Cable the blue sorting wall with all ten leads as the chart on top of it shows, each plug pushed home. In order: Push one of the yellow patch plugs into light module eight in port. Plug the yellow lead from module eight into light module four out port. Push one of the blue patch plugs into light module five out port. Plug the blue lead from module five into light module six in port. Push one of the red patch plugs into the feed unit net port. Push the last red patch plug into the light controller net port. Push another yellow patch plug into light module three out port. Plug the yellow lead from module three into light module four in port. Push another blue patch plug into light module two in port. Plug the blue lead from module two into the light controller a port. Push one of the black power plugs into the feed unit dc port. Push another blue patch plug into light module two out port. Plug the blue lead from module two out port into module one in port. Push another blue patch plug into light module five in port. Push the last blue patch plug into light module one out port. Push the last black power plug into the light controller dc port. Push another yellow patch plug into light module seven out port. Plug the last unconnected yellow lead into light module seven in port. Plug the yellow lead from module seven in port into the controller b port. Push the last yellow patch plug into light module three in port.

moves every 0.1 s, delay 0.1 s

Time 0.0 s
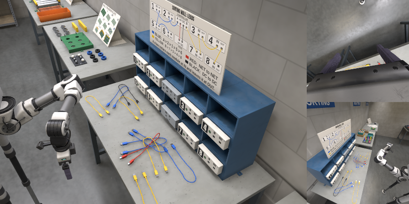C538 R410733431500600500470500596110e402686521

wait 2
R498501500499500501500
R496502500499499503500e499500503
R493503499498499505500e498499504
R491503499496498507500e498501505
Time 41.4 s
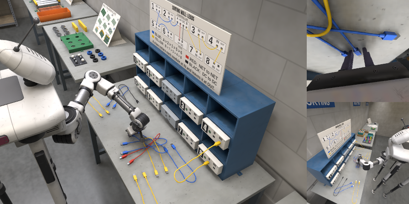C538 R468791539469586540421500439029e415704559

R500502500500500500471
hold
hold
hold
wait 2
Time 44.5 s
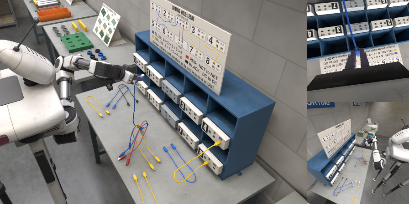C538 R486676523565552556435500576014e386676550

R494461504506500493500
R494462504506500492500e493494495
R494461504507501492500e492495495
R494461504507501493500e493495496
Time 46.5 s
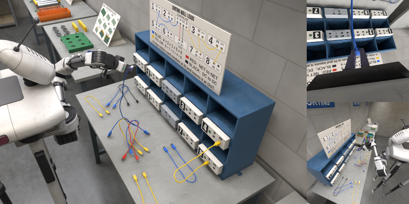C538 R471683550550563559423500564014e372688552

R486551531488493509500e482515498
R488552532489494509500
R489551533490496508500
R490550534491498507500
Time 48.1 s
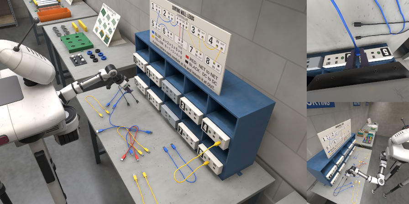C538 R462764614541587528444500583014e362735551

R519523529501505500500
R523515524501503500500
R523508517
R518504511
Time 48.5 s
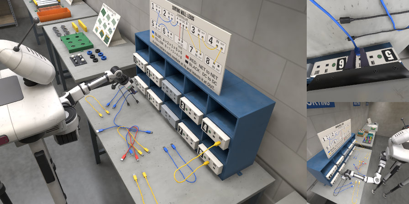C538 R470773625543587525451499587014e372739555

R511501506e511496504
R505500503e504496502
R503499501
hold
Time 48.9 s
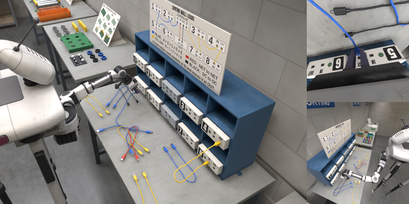C538 R474774627543587525451499587014e378737557

hold
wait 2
R504500502500500499500
R508501503
R509501503500500499500
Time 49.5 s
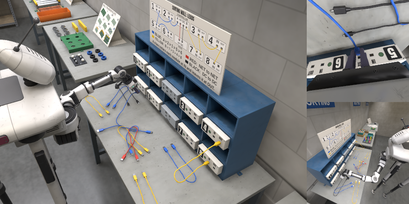C538 R475774627544586525451499587014e379737557

R507500503
R506500503
R506500504
R506500504
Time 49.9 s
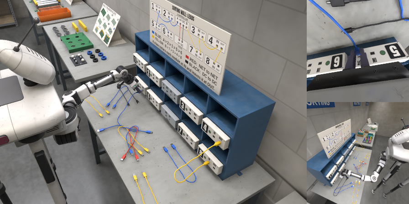C538 R478774629544586525451500587014e382737558

R507499504
R509500505
R510501506501500499500
R511501506502500498500
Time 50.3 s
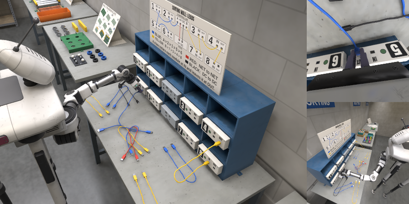C538 R480774630544587525451500587014e385737558

R512502507
R512502507
R510502506
hold
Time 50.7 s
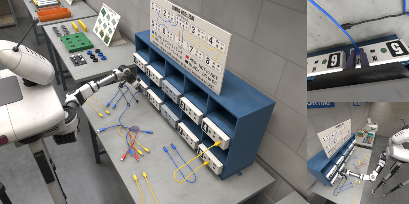C538 R481774630544587524451500587014e387737559

hold
R507501504
R503501502
R500501500501499499500
R498500499
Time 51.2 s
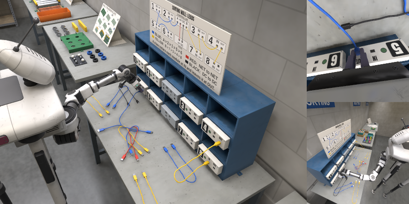C538 R481774630544586525451500587014e386737558

R498500499e496498500
R498500499500500500500
hold
hold
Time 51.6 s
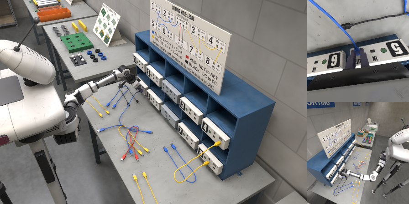C538 R481774630545586526451500587014e385737558

R500500500500500500500
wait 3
R499500500500500500514
hold
hold
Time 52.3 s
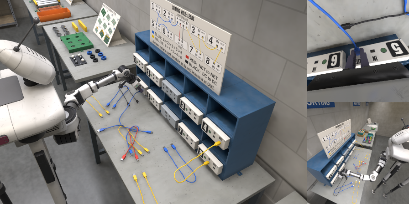C538 R481774630545586526451500587014e385737558

hold
R500499499
R495493497
R487486493500500500504
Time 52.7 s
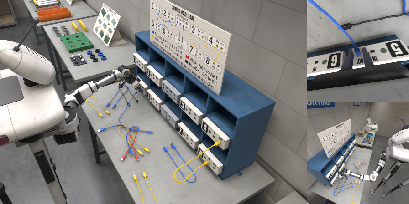C538 R480774630545586526451500587028e385737558

R476483487
R468485480
R471489467499504500500e461503488
R481492453499508501500e464503487
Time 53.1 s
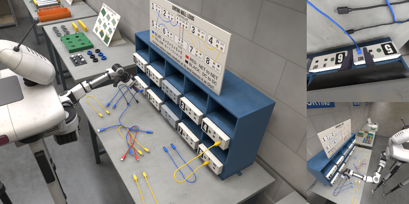C538 R470768624545586526451499587032e375737556

R498496443499513501500e474505489
R513499438499516501500e487507493
R522501437499517500500e497507497
R524501437499517500500e501505499
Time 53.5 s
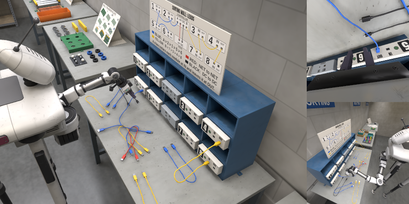C538 R470766602548586517467499594032e364739552

R524500437499517500500e503505500
R524500437499518501500e507504502
R523503438499518501500e511505503
R523507439500517501500e512507503
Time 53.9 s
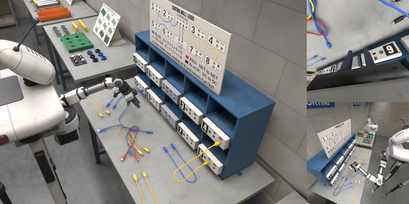C538 R480766576550587505490500600032e365740552

R522513440500516500500e515508503
R522518442499516500500e517510503
R519523452499513500500
R517526463500510500500
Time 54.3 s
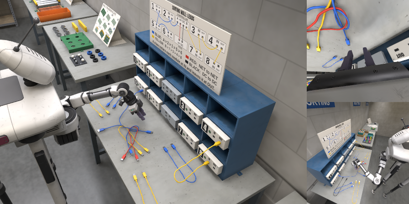C538 R488772553549587494513500599032e371744553

R512525478500506500500
R507520490
R503512498
R502506500
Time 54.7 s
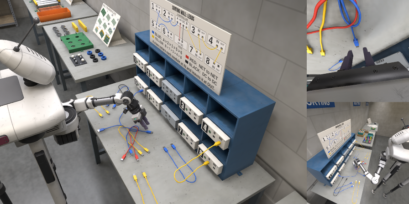C538 R493781545548587490520500598032e376749553

R501502500
hold
R500501500
hold
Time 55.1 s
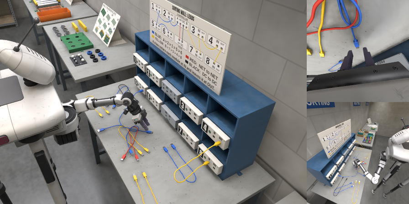C538 R493782545548587490519500598032e376750552

hold
hold
R502508499
R504516498500501500500
R504520497
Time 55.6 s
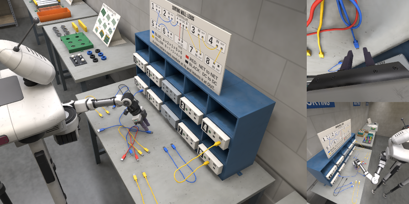C538 R494784545549587490520500598032e376751552

R502517498e501505498
R501514500
R500511500
R500507500
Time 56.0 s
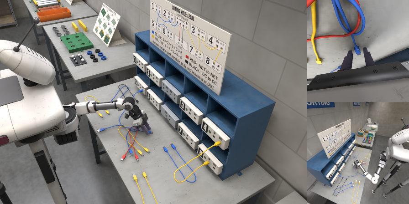C538 R495791544548587490520500598032e377753551

hold
R500502500
R500502500500500501468
hold
hold
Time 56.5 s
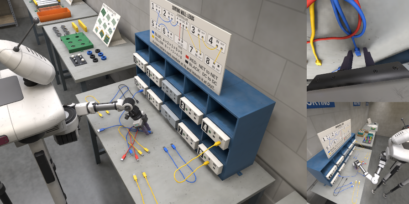C538 R494792544549587490520500598032e376754551

hold
hold
hold
hold
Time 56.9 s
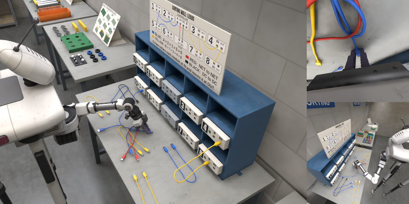C538 R494792544548587490520500598014e376754551

hold
R500492499
R500480500500500500500
R499466506500498500500
R496459513500494500500e498479508
R492457526500488500500e494476507
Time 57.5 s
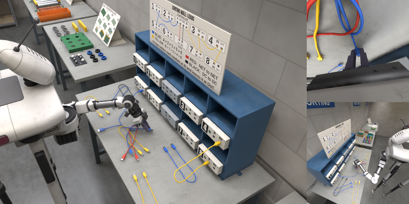C538 R494785545548587491519500598014e377751552

R488460539500481499500e489478504
R484471552500476499500e487483501
R482485558500473500500e486490499
R481498561500471500500e490494498
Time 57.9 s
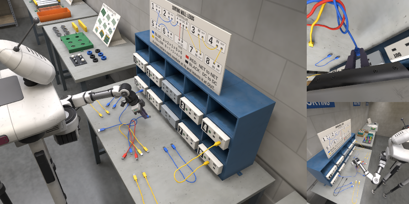C538 R490769559550587502496500600014e373743554

R482506559500472500500
R489511552501476500500
R499513543501482500500
R513511533501489500500
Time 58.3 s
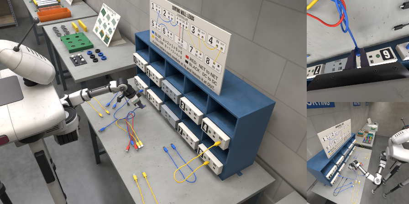C538 R483770582546587520460501591014e370742553

R522508523e524496508
R523505514
R517503510
R509501505500500500500
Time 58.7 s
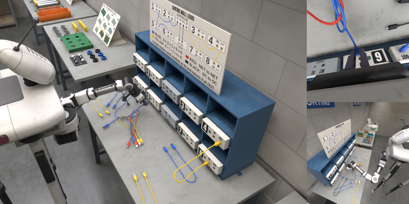C538 R490774593543587525451500587014e379741556

R505500503
hold
hold
hold
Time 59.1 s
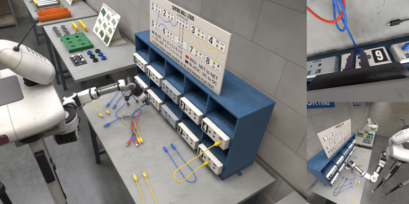C538 R493774594543587525451500587014e382741557

hold
hold
R502501501
R505501502501500499500
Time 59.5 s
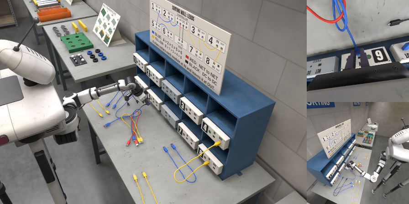C538 R493774594543587525451500587014e382741557

R506501502
R506500503
R506500503
R506500503
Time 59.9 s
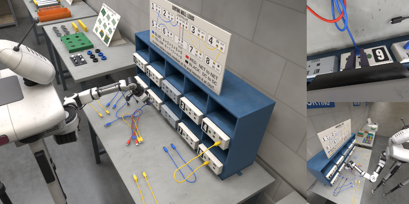C538 R495775595544586525451500587014e383742557

R506500503
R507499504
R509501505500500499500
R510501506
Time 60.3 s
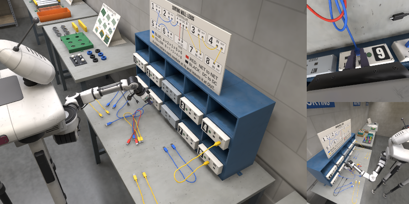C538 R497774596544586525451500587014e386741557

R510501506501500498500
R511502506
R509502505
R510502506502500498500
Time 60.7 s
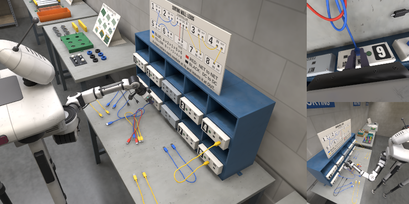C538 R499774597544586525451500587014e388741558

hold
hold
R507502504
R503501502502500497500
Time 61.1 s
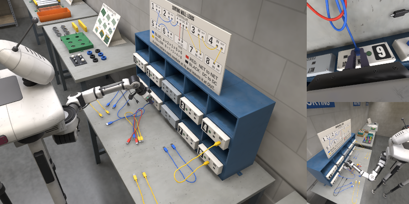C538 R499774597543587525451500587014e388741558

R500501500501500498500e494501499
R498500498e495498500
R498500498
R498500498
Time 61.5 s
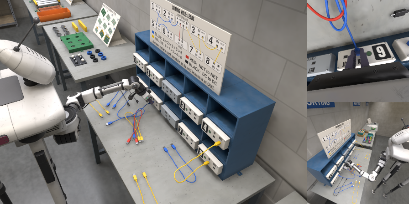C538 R499774597544586526451500587014e387741558

hold
hold
R500499500500500500500
hold
hold
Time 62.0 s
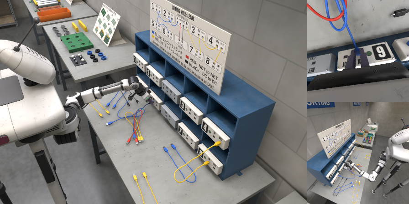C538 R499775597545585526451500587014e386741558

hold
R499500500500500500514
hold
hold
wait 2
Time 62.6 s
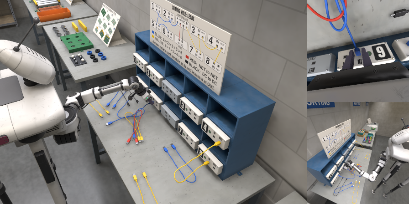C538 R499774597545585526451500587028e386741557

hold
R498497498
R491490494500500501500
R482484489500500501504
R470483482
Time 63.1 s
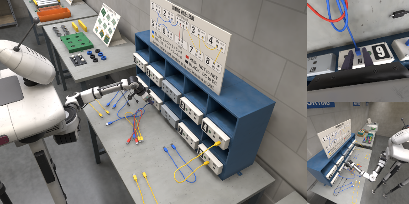C538 R497773596545586526450500587028e385740557

R464486476499505500500e462499491
R464490469499515500500e460501488
R471493466500526500500e464503487
R481496465500533501500
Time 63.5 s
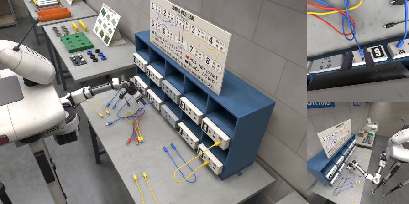C538 R484767587546586522458500591032e372740554

R488497467500536501500
R492498468499538501500
R492499469499538500500
R493500469500537500500e503501501
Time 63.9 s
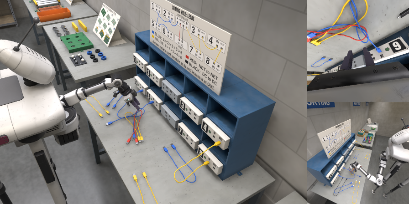C538 R478766574550586499504499600032e365742551

R493501469500537500500e506499503
R492501469500537501500e509499504
R492502469500537500500e513500505
R492502469500537500500e515498506
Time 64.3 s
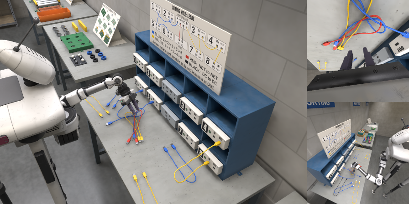C538 R475766561542587473553500585032e367742552

R492503469501537500500
R492504470501537500500
R492506469500537501500
R493509469500537501500e519492508
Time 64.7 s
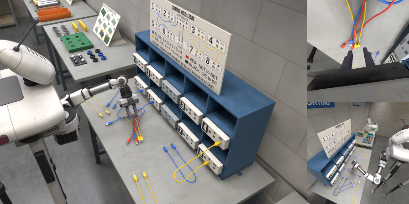C538 R471767549524587457588499547032e373742554

R493512469501537500500e516482509
R492514469501536500500e515472510
R492517470500534500500e517480508
R493522474500529500500e515486506
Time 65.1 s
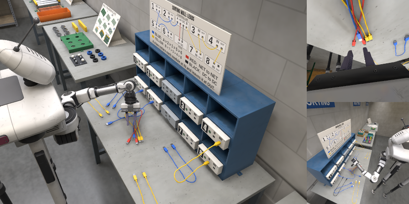C538 R468771536499587451600500497032e380737557

R494524479500521500500e511490504
R496521486501511500500e505497501
R497516493500504500500e501504499
R499510497e499504499
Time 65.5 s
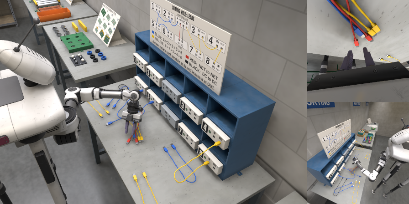C538 R466780528483587454594500467032e385732559

Re499501500
R500501500
hold
hold
